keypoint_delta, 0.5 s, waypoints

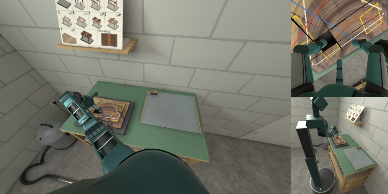R -373 626 391, 24 97 -4, 30 -11 -95, 76, tips 0 -46 152, 40 23 152, -40 23 152. Base. Camera 733, 0 75 66, 100 0 0

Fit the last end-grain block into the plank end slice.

R654499624507492522447516503t500499500i500500500m500500500 B500500500
